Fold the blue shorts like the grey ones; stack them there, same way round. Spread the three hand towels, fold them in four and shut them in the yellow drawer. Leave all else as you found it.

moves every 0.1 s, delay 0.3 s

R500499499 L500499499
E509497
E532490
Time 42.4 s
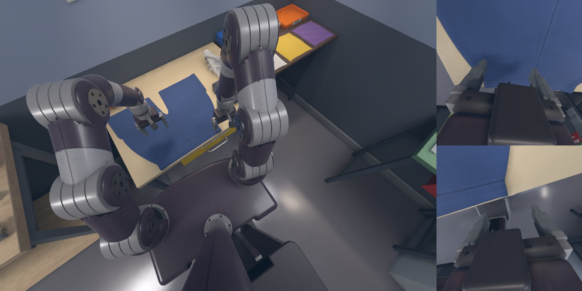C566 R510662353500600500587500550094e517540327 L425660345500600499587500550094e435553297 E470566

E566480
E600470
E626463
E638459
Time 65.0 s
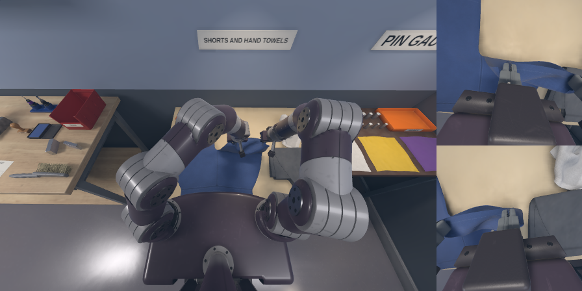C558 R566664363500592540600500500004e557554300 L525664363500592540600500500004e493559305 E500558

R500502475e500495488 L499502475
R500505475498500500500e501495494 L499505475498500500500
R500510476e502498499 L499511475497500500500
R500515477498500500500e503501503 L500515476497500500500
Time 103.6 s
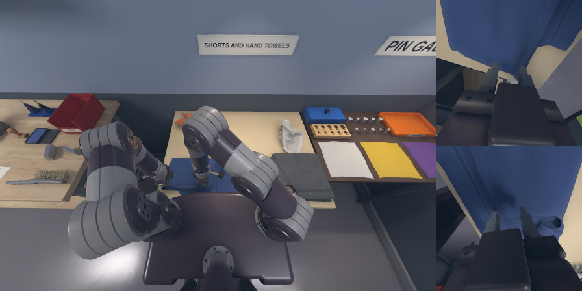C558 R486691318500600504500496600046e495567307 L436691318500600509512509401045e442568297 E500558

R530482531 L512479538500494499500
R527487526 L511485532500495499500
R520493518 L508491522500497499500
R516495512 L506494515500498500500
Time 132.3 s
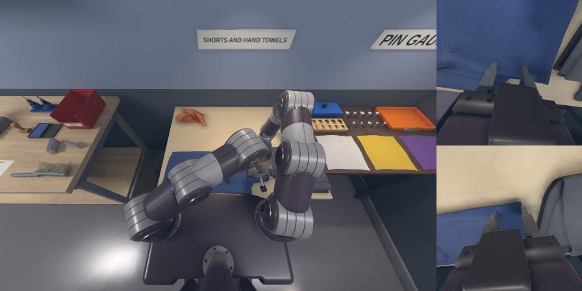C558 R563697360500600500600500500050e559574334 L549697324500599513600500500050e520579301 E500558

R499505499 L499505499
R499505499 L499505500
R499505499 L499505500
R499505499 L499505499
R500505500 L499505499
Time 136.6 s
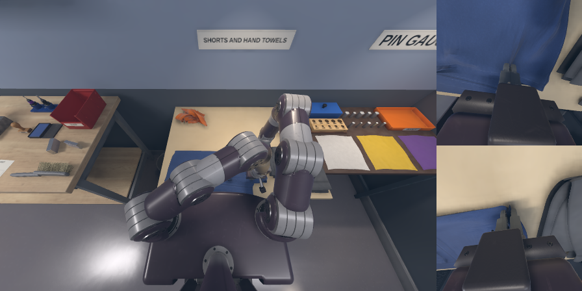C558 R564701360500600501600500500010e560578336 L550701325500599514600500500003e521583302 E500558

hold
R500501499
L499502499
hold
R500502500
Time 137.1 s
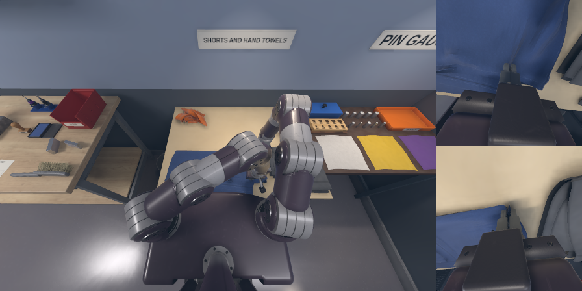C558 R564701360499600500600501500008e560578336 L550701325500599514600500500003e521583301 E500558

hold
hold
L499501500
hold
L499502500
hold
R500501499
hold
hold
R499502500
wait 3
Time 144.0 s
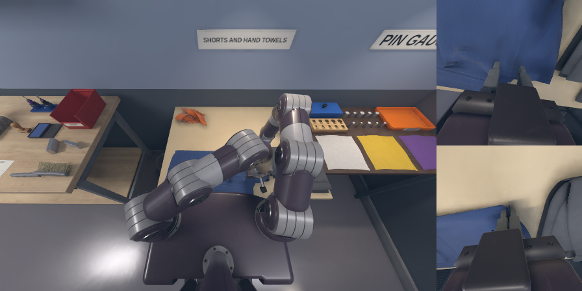C558 R564701360499600500600501500008e560578336 L549697324499599515600501501040e520579300 E500558

R500500499500500507500 L488494499500500500497
R499499499500500512500 L482491499500500499500
R499499499500500515500 L478489499
R499498499500500516500 L476488498
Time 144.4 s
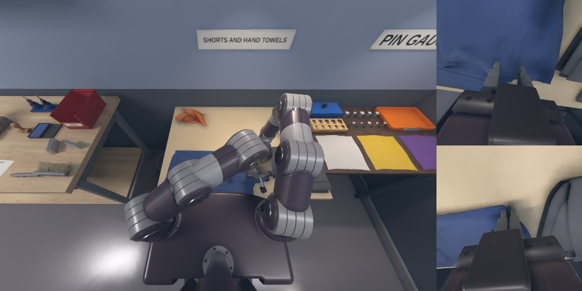C558 R564701360498600500600502500008e560578336 L548697324498599515600502501037e520578300 E500558

R499497500500500517500 L476489498499500500500
R499497500501500517500 L476489499
R499497499501500516500 L476489499
R499497499500500513500 L480491499500500500500
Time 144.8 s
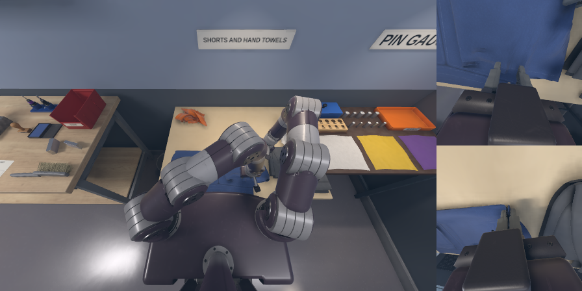C558 R564701360479598499598521500008e568580334 L540693324500599515600500501037e516572301 E500558

R499498499500500510500 L485493498
L491496498
R500499499 L496498499
hold
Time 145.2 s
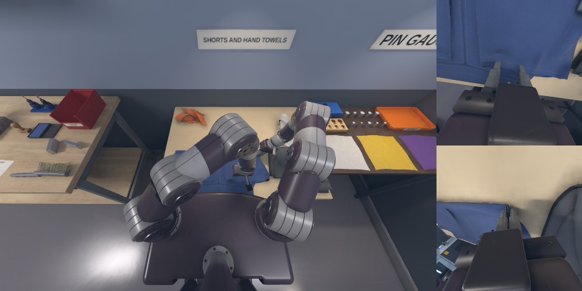C558 R563700360458591500591542500007e576584332 L531688324500599514600500500037e510566302 E500558

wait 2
R498499500 L498500500
R497499500 L497500500 B499498500
R496499501 L496499500 B499497500
R495499501 L495499500 B498496500
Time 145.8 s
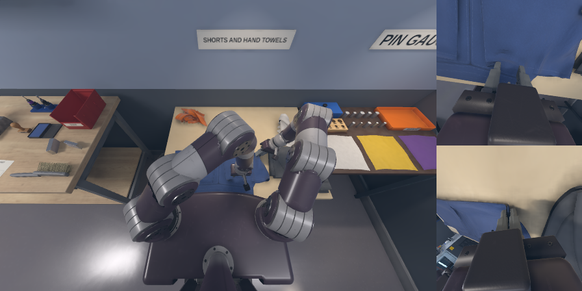C558 R563700360454589500589546500007e578586332 L529687324500599514600500500037e509565302 E500558

R494499501 L494499501 B498495500
R493499501 L493499502 B497493500
R492499502 L492499503 B497492500
R491499503 L490500503 B496492500
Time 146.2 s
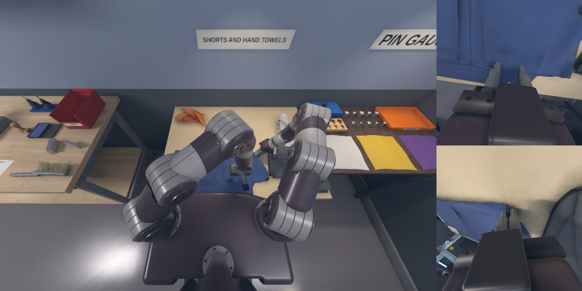C558 R562700361454589500589546500007e577586333 L527687324500599514600500500037e508565302 E500558

R489499504 L489500503 B496491501
R488498504 L488499504 B495490501
R487499504 L487499504 B495488500
R487499504500500501500 L487499504 B495488500
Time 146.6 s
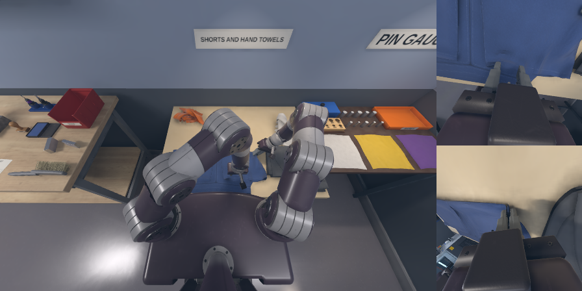C558 R559700362454589500589546500007e575586333 L524688326500599514600500500037e506564304 E500558

R486499504 L487500504 B494487500
R485499505 L485500505 B494486500
R484499506 L484499506 B494485501
R484499506 L484499506 B494485501
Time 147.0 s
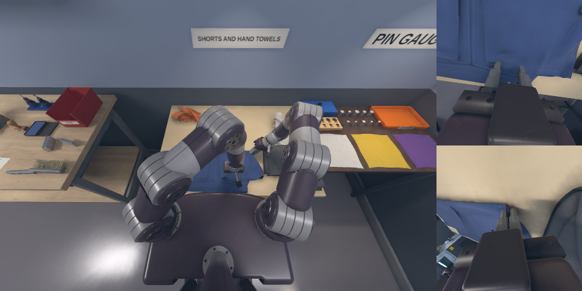C558 R554699364453589500589547500007e572586335 L520687328500599514600500500037e503564306 E500558

R484499506 L484500506 B493485500
R484498506 L483499505 B493485500
R483498506 L482499505 B493485501
R483499506 L483499506 B493484501
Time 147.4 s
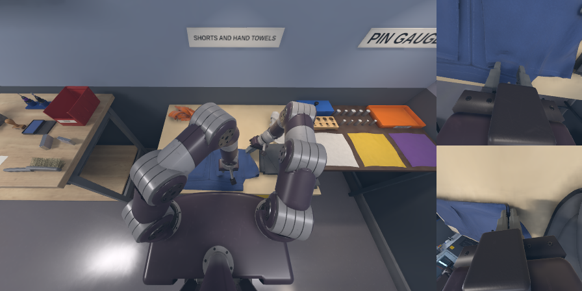C558 R548700367453588500588547500007e567587336 L514687330500599514600500500037e499564308 E500558

R483499506 L483500507 B493484500
R483499506 L483499507 B493484500
R483499506 L483499506 B493484500
R483499506 L483499506 B493484501
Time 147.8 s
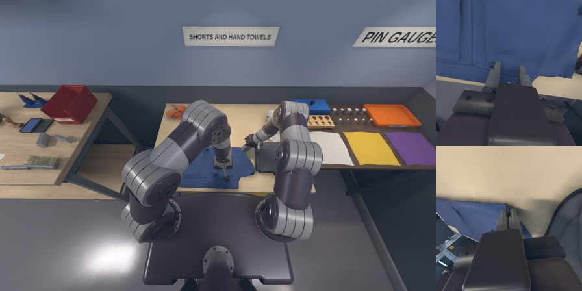C558 R542700370453588500588547500007e563587338 L507687333500599514600500500037e494564310 E500558

R483499506 L483500506 B493484501
R484499506 L484500506 B493485500
R484498505 L484499505 B493485500
R485498505 L485499505 B494486500
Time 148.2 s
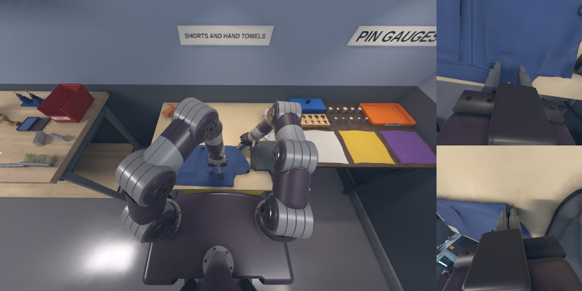C558 R535700372453588500588547500007e558588339 L500687336500599514600500500037e488563312 E500558

R485499505 L486499505 B494486501
R486500505 L486500505 B494487500
R487499504 L486500504 B494488500
R488498504 L488499504 B495489500
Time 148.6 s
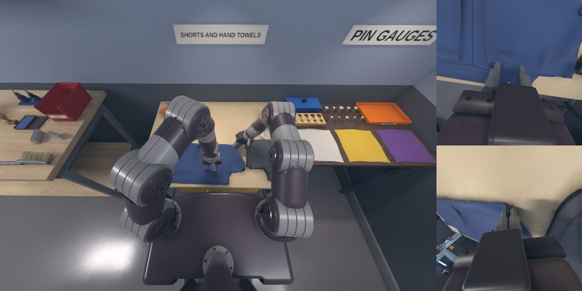C558 R529699375453588500588547500007e553589340 L494687339500599514600500500037e484563314 E500558

R489499504 L489499504 B496489501
R490499503 L490499503 B496490500
R491499503 L491500503 B496491500
R492499502 L492499502 B497493500
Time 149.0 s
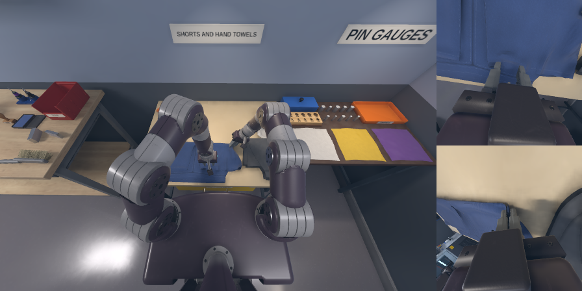C558 R523699378453588500588547500007e550590340 L489688341500599514600500500037e480563316 E500558

R493499501 L493499501 B497494501
R494499502 L493499502 B498495500
R495499501 L495500501 B498496500
R497499500 L497499500 B499497500
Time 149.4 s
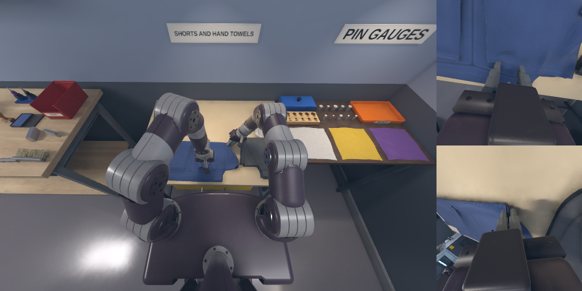C558 R520699379453588500588547500007e547591340 L485688343500599514600500500037e477563317 E500558

R498499500 L498499500
hold
L499500499
hold
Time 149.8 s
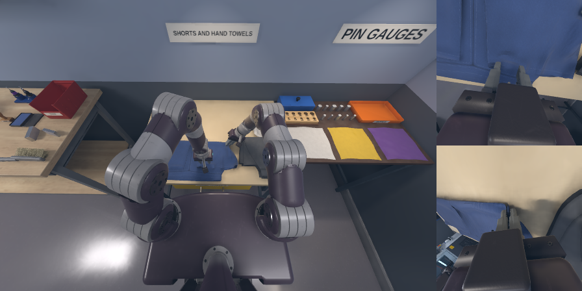C558 R518699380453588500588547500007e546591340 L483688343500599514600500500037e476563317 E500558

hold
L506499499501500500500
L513499499502500500500
R500499499499500500500 L521499499502500500500
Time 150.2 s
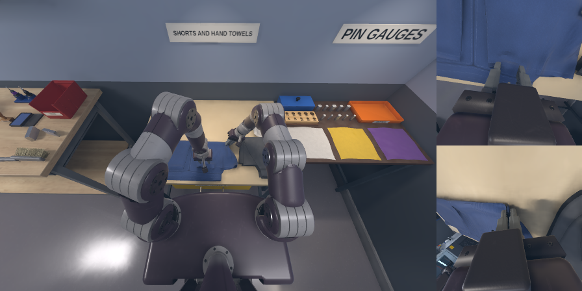C558 R518699380453588500588547500007e546591340 L483687344500599514600500500037e476563317 E500558

L525500499503500500500
R500499499499499500500 L527500499503500500500
L527500499503500500503
R499499499499499500500 L527500500503501499500
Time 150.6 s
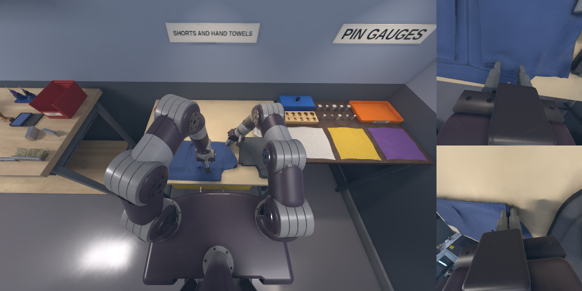C558 R518699380453588499588547500007e546591341 L488687344500599516600500500037e479564315 E500558

L526500500504501499500
R500499499499500500500 L525500500504500500500
R500499499499500501500 L525500500503500500500
L525501500503500499500
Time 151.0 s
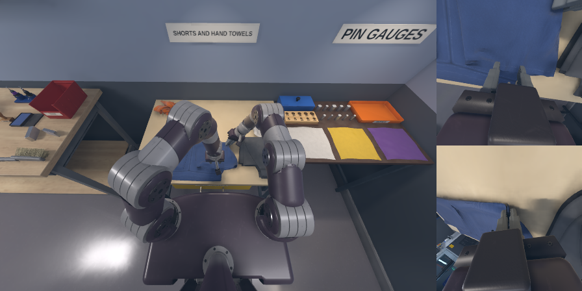C558 R518699380454589498589547500007e546592341 L499688344500598520600500500040e486566312 E500558

R500500499499499500500 L524501500503501499500
R499499499 L523502500
R499499499498499500500 L523505500502500500500
R499499500498499500500 L523509500
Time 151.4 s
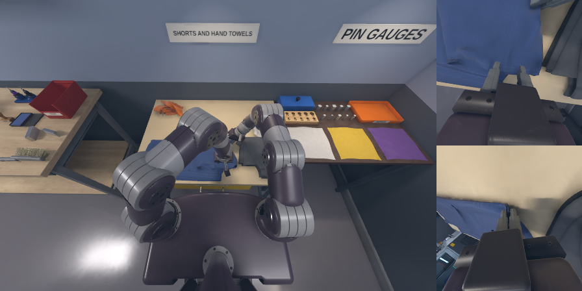C558 R518699380453588496588547500007e546592341 L510688344500597525600500500040e492569308 E500558

R500499499498499500500 L521512500
L517511500
R499499499 L513509500
L507504500
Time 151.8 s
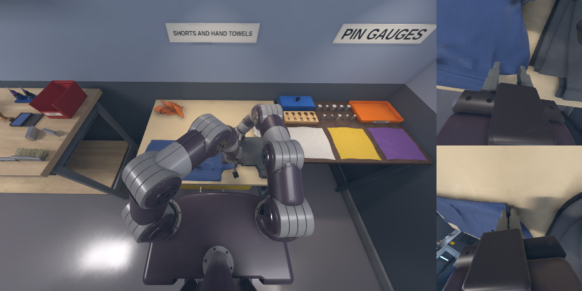C558 R518699380453588494588547500007e546593342 L520691345499596528600501500040e498573307 E500558

hold
hold
hold
L499501499
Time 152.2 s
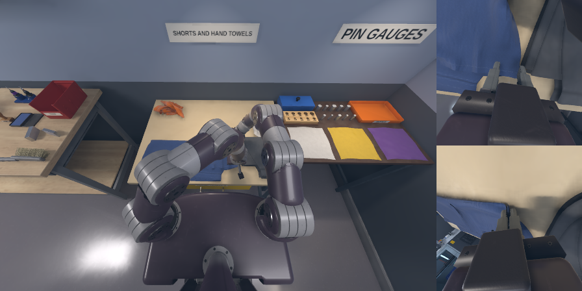C558 R518699380453588492588547500007e546594342 L526695345499596528600501500040e502577307 E500558

L499503499
L499505499
L499505499
L499505499
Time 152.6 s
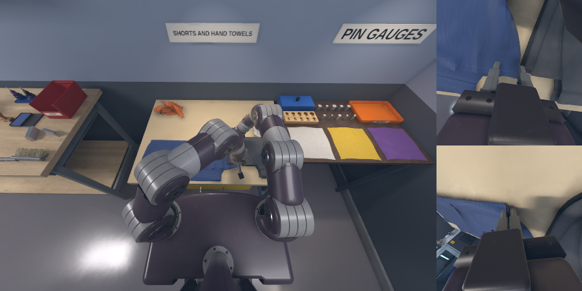C558 R518699380453588492588547500007e546594342 L526695345500596528600500500040e502578307 E500558

L500505499
L500505499
L499505499
L499498499
